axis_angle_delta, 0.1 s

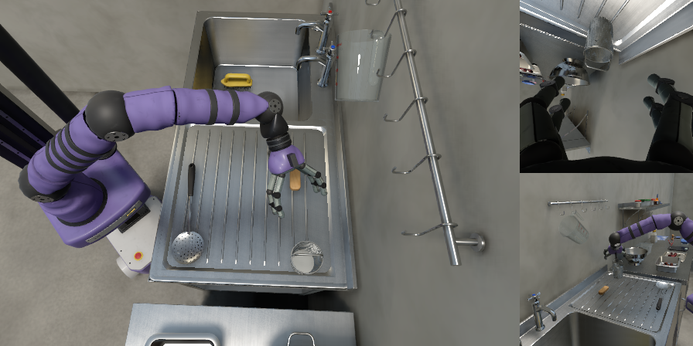R 554 457 228, 76 -24 -61, 23 97 -9, 115, tips 18 -66 147, 18 66 147, -18 65 147, -18 -65 147. Camera 670 209 965, -30 28 -91, 68 73 0

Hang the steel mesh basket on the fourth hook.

position: 2.9 -2.3 -2.6; rotation: 0.50 0.48 -0.72 9.7; gripper: 11.6; thumb: 0.0 -0.1 0.0; index: 0.0 0.0 0.0; middle: 0.0 0.0 0.0; ring: 0.0 0.0 0.0
